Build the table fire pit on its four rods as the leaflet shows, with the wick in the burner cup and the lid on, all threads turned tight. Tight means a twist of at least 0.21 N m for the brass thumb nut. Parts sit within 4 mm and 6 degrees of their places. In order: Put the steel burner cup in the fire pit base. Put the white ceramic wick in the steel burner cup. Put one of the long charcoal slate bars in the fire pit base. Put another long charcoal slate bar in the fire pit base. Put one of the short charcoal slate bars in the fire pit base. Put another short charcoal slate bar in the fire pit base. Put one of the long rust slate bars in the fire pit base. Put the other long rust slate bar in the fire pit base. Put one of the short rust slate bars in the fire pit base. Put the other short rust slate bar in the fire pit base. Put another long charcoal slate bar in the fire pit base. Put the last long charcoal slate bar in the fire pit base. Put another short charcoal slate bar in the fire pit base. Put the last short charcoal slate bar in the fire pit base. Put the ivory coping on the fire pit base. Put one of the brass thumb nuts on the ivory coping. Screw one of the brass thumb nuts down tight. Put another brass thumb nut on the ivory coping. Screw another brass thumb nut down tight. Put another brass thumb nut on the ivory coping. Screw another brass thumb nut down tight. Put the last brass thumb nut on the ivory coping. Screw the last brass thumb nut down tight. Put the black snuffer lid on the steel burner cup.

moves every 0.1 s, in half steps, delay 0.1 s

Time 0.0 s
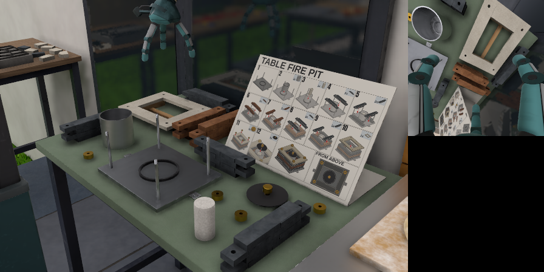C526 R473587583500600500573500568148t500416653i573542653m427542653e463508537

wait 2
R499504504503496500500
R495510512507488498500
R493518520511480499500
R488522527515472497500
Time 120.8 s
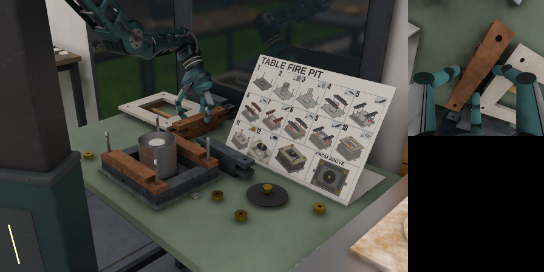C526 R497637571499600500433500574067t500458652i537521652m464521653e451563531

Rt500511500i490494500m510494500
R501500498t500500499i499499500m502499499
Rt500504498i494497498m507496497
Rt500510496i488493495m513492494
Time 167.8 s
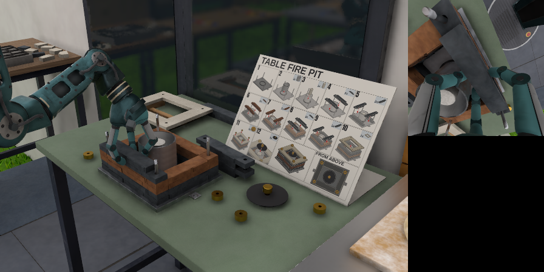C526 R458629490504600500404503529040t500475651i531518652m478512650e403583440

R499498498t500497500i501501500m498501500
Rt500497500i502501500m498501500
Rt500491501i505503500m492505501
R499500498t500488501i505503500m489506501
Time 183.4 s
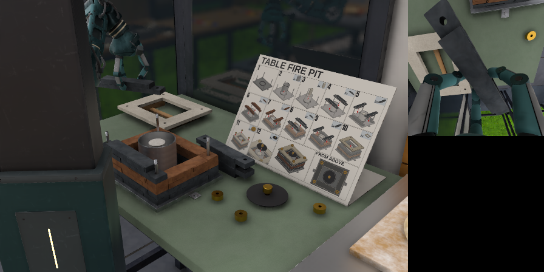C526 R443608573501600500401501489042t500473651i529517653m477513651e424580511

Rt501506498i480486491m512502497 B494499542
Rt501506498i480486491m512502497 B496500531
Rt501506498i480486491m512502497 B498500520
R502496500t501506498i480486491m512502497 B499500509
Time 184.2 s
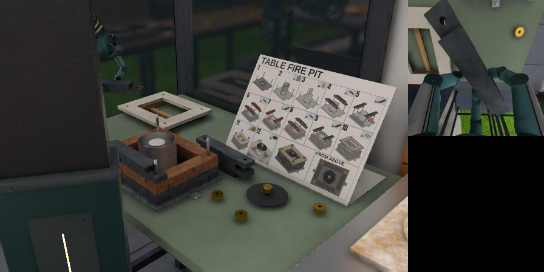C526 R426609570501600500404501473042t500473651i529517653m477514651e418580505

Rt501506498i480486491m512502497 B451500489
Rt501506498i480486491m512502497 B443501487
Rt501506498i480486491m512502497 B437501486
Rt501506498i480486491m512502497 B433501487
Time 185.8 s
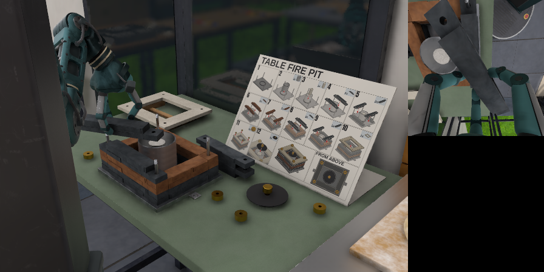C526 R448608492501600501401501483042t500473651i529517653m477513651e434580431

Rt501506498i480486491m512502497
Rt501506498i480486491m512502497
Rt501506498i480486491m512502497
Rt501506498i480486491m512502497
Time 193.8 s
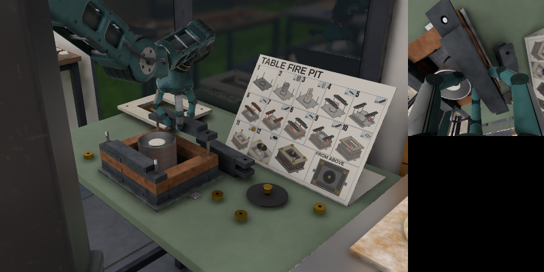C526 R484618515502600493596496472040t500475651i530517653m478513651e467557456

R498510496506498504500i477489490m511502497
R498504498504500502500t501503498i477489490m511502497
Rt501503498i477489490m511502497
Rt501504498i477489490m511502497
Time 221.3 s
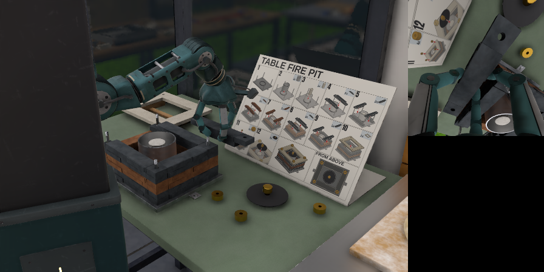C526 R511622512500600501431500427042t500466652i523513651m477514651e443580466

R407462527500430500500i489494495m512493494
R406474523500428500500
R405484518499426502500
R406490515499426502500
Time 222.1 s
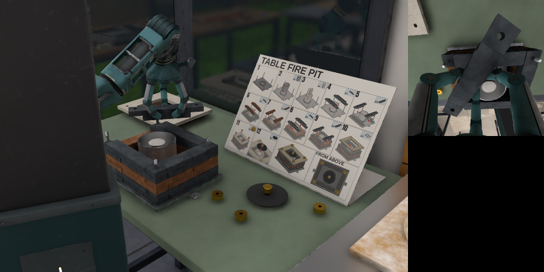C526 R474612519500600500523500403041t500466652i522513650m478513650e433583463

R430500490500440500500
R443504490501450502500
R460514493501466502500
R476518495499478502500
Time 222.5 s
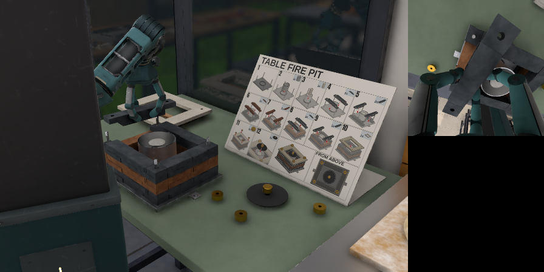C526 R460612517501600500562500421041t500466652i522513650m478513650e428584461

hold
hold
hold
R494500505501502502500
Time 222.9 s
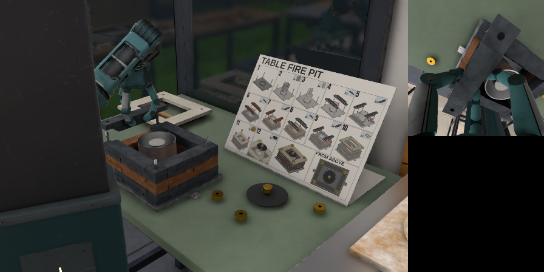C526 R457615517500600500569500428041t500466652i522513650m478513650e427584460

R491504510503502503500
R490506512
R493506510504500501500
R496504507
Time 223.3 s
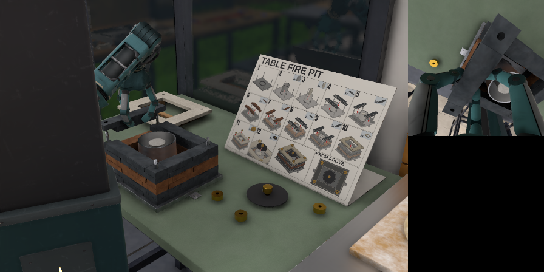C526 R455616519499600501569502427041t500466652i522513650m478513650e427584460

R497504503
R498508501
R498512499
R501514498
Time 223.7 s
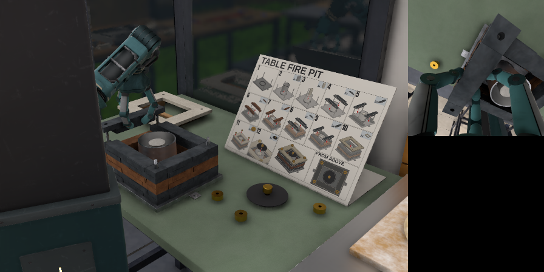C526 R454618520498600502569503427041t500466652i522513650m478513650e426584460

R501512498
R500506500
R500500500
hold
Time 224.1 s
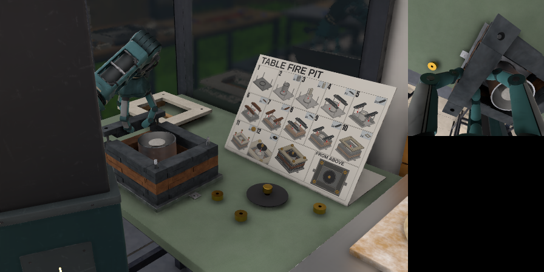C526 R454621520498600502569503427041t500466652i522513650m478513650e425584459

hold
R498502499
R498506499
R499510498
R501508498
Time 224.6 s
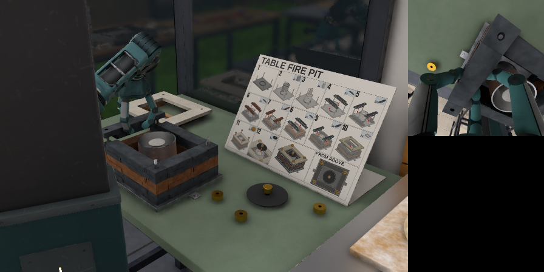C526 R454622520498600502569503427041t500466652i522513650m478513650e425584458

R500504500500502500500
hold
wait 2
R500500500
R498502501
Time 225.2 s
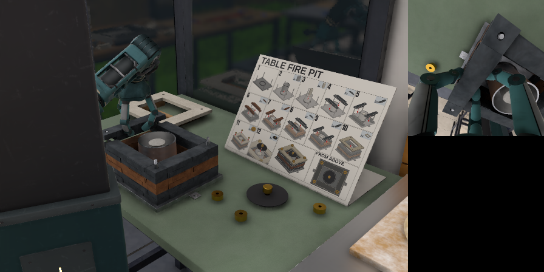C526 R454624520499600502568503427040t500466652i522513650m478513650e425584458

R498506501
R498508501
R499512502
R499514502
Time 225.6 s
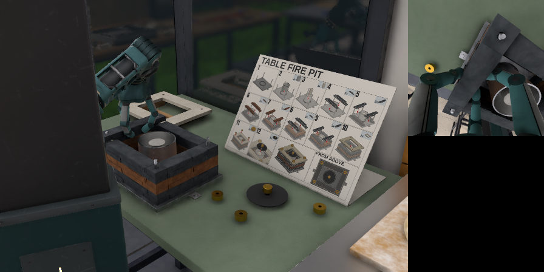C526 R454625520498600502568503427040t500466652i522513650m478513650e425584458

R498516501
R498518501t500511497i493496497m508496497
Rt500504499i498499499m503498499
Rt500499500i501500500m499500500
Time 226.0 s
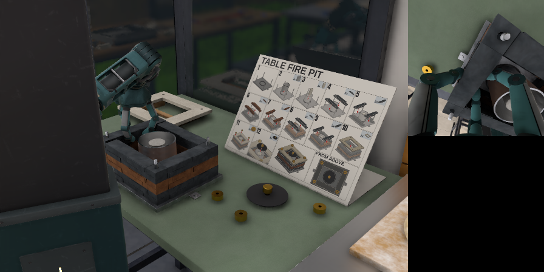C526 R454629520498600502568503427041t500466652i522513650m478513650e424584457

Rt500499500i501501500
Rt500499500i502501500m498501500
Rt500498500i502501500m498501500
Rt500495500i507504501m493504501
Ri510506502m490506502
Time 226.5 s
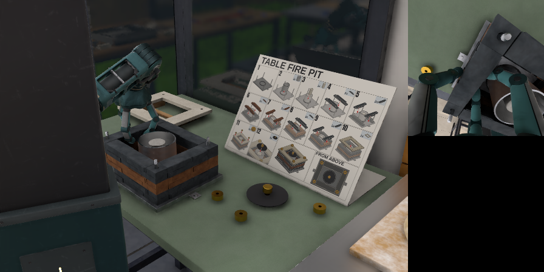C526 R454629520499600503568503427045t500463653i524514650m476514650e424585457

Rt500499500i511506502m489506502
Ri506503501m493504501
Ri501501500m498501500
R501498498
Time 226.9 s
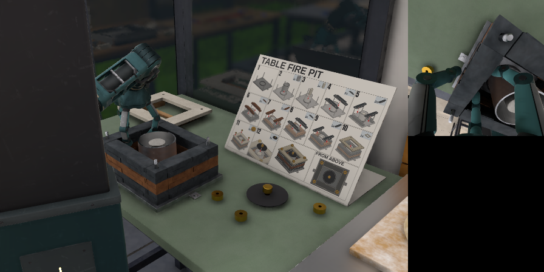C526 R454629520499600502568503427064t500460653i535520652m465520652e424585457

Rm501499500
R500498500
hold
hold
R500476500
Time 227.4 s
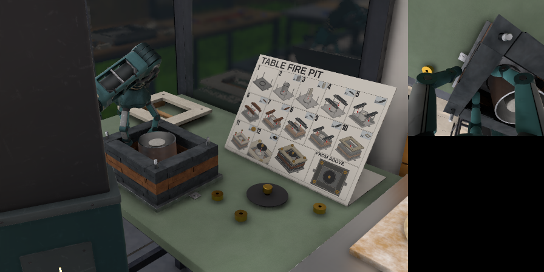C526 R454629520498600502568503427063t500460653i534520652m466520652e424585457

R500450500
R492424506500496500500
R477414514501492502500t500497499i502501500m497501500
R449432533502484507500t500492499i507504500m493504500
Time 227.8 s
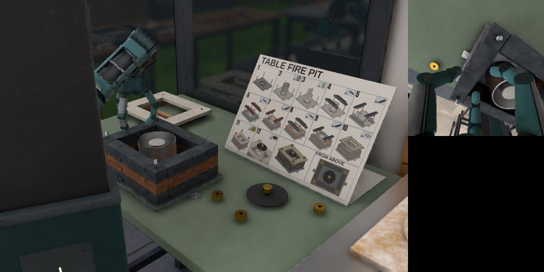C526 R453617521499600503569503428063t500460653i534520652m466520652e426584459

R422462553502476509500t500488500i511506500m489506500
R410486568502472509500
R410496574504474509500
R415500579504476509500
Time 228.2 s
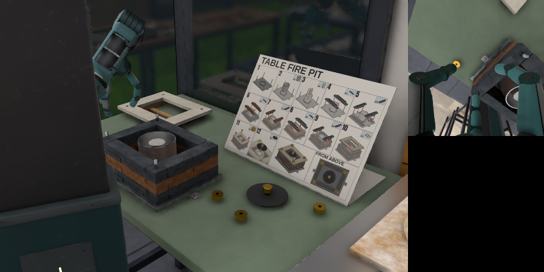C526 R437610532493600503580508440085t500449652i544525652m456525652e428583466

R418500583504478507500
R421500586504480507500
R421504586506482508500
R419508585507484506500
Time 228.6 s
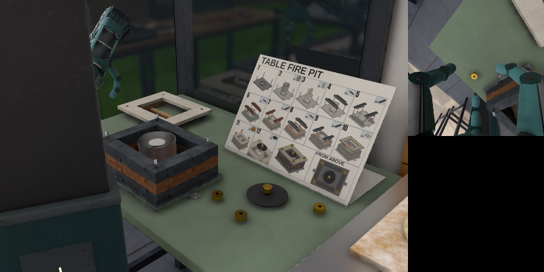C526 R420610549487599504588513454087t500448653i545526652m455526652e427580478

R418510583505486506500
R417514578505486506500
R416522576505488506500
R417534572505488504500
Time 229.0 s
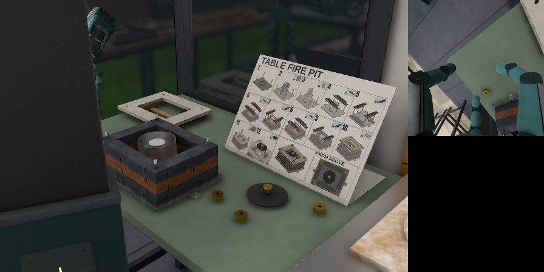C526 R403612566483598505592517464087t500448653i545526652m455526652e424575491

R422544563505488504500
R442554544
R466554525504496501500
R488536511
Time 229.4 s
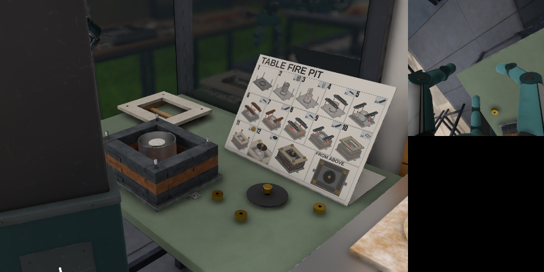C526 R388621577481598505594519470087t500448653i545526652m455526652e418569502

R499514504
hold
hold
R500500500
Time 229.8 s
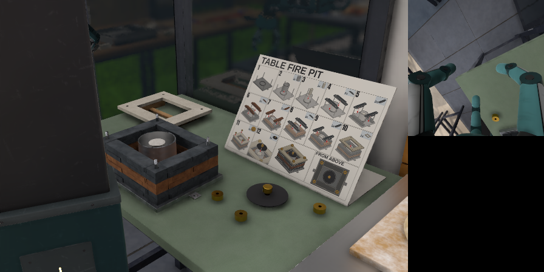C526 R388624578481598506594520471087t500448653i545526652m455526652e418568503

hold
B502500496
B507500486
B515500470
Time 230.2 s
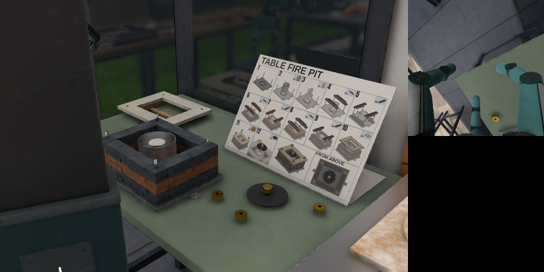C526 R388624578481598506593520471087t500448653i545526652m455526652e418568503

R501502502 B524499454
R502504507 B531498441
B535498432
B538498428
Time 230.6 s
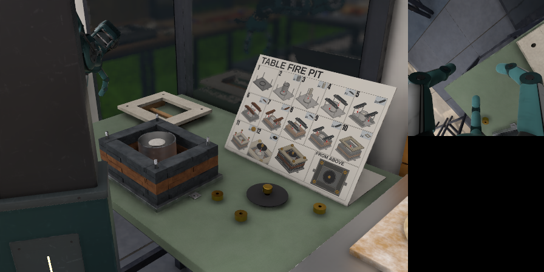C526 R406624592482598509589520458087t500448653i545526652m455526652e424568512

R502500500 B539497425
B539497425
B536498431
B531498442
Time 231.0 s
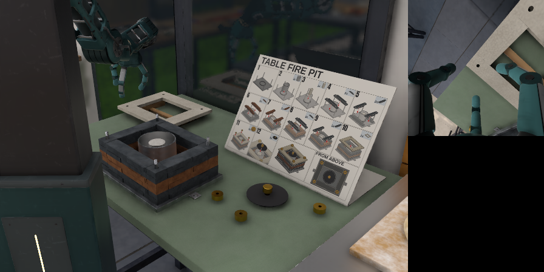C526 R437624608484598512577520440087t500448653i545526652m455526652e437568527

B525499452
B517499466
R497496494 B509499483
hold
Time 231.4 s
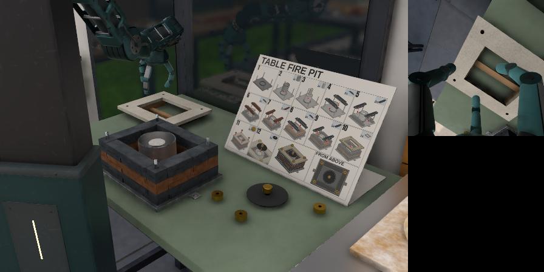C526 R457625615486598514569520431087t500448653i545526652m455526652e448568535

R495498495
hold
hold
hold
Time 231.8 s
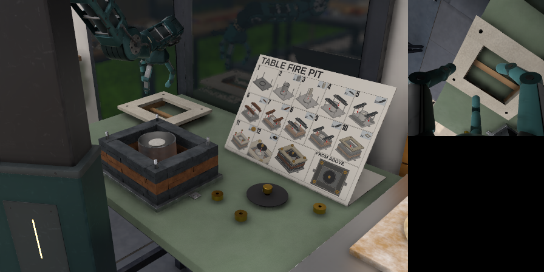C526 R457624614486598514569520431087t500448653i545526652m455526652e448568535

hold
hold
hold
R499506496500502500500
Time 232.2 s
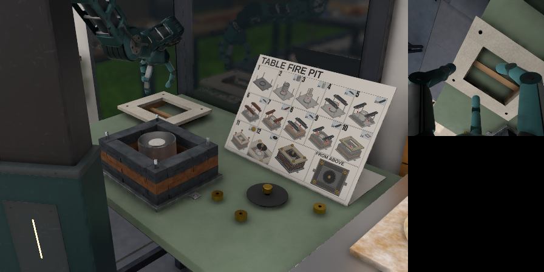C526 R457625615486598514569520431087t500448653i545526652m455526652e448568535

R499514496500504500500
hold
R500504500
hold
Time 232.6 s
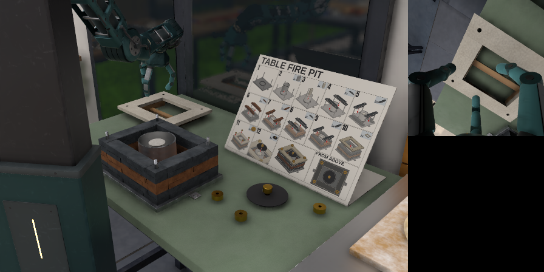C526 R457626614486598514568520429087t500448653i545526652m455526652e448569534

hold
R500520500
R500540500
R500550500
R500548500500502500500
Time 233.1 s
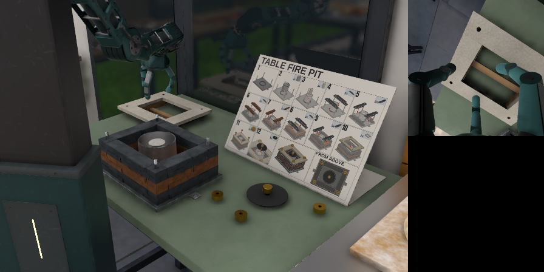C526 R457629614486598514568520429087t500448653i545526652m455526652e448568535

R500542500
R500534500500500500500
R500526500
R500522500t500497500i502501500m498501500
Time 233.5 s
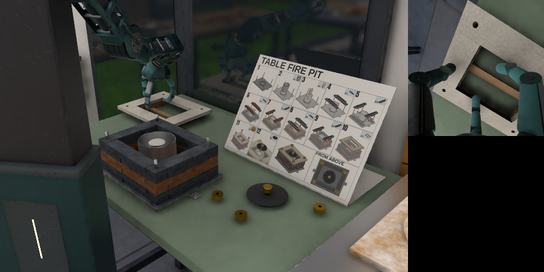C526 R457639614486598514567520429087t500448653i545526652m455526652e449566537

R500514500500500498500t500492500i507504500m493504500
R498504502498500498500t500487500i512507500m488507500
R498500500497500496500t500485500i514508500m484509500
R498500500497500496500i516509500m482510499
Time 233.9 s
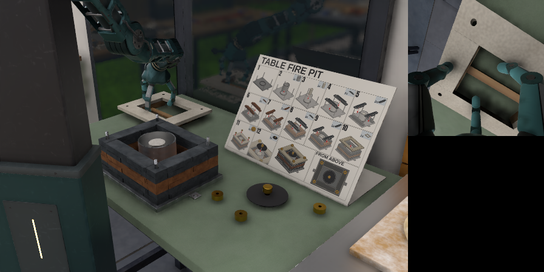C526 R457642614487598514568519429096t500440653i548527652m453527653e450565538

R498502500495500497500i518511499m481511498
R498502500495500497500i521512498m478513497
R500502500495500497500i523513496m476514496
Ri525515494m474515494
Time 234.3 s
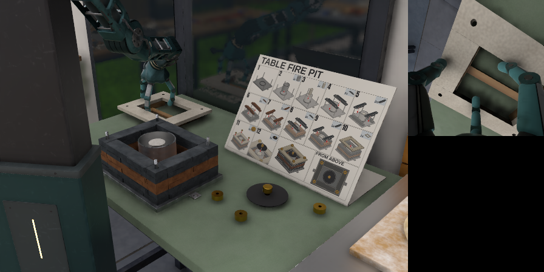C526 R456642615490599511568515428105t500430653i549528655m451528654e449565539

R500504500497500496500i527516493m472516493
R498502500497500496500i530517492m471517491
R498502500495500497500i532518490m469518490
Ri534520489m467519489
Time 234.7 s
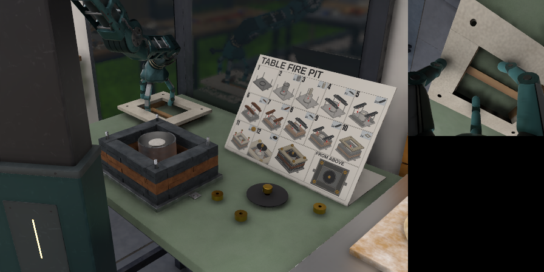C526 R457642615492599509568512428106t500430653i549528655m450529655e448564540

R500502500498500498500i536521487m465520487
Ri538522486m463521486
R500502500i540523484m461523484
Ri542524483m459524483
Rt500500499i544525481m457525481
R500488500t500499499i546526480m455526480
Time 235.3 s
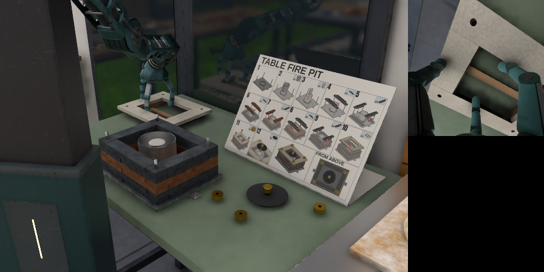C526 R456642614492599507568511428107t500430652i549528655m450529655e448564541

R498464500t500498500
R498432500500498498500i545526479m455526480
R498396498t500500501i545526480
R494376489499492496500t500501500i546526479m454527479
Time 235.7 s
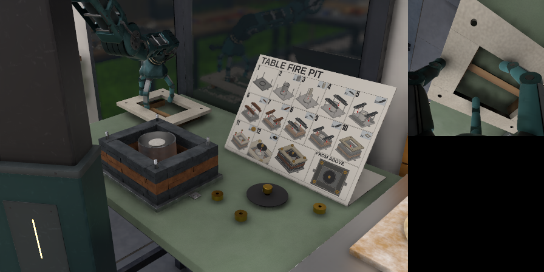C526 R456637614492599507569510428110t500428652i551529654m449529654e447567538

R484376475497486496500
R476394462495478495500
R471420451495472495500t500502500
R473448449495472495500
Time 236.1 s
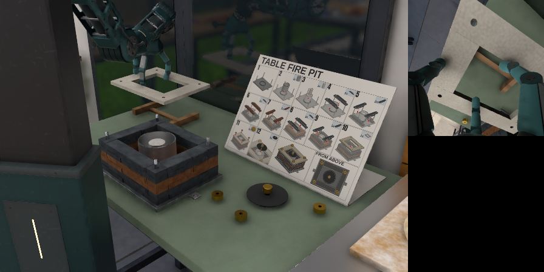C526 R453614610493600506575509434110t500428652i551529654m449529654e445569534

R478470454495476495500t500501501
R486482470495484497500
R493488487497492496500t500500501
Rt500499501
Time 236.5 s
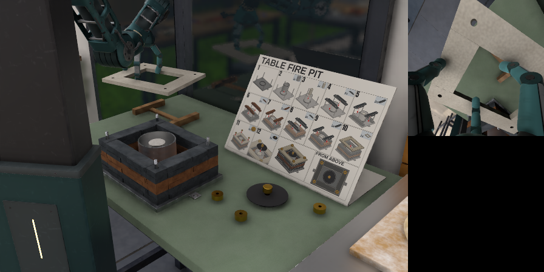C526 R449608601494600503584507447109t500429652i551529654m449529654e443572531

hold
Rt500499500
Rt500498500 B496500498
B486500493
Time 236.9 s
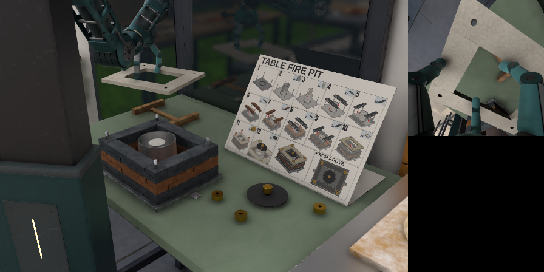C526 R448608601494600503585507448110t500428653i551529654m449529654e443572531

Rt500497500 B475500485
Rt500497499 B473501477
Rt500497499 B482501477
R503490493t500497499
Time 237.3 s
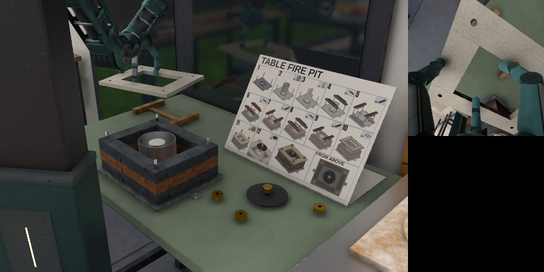C526 R448608593494600503585507448110t500427653i551529654m449529654e443572523

R502498508 B499501495
B499501500
hold
Rt500497500 B497501501
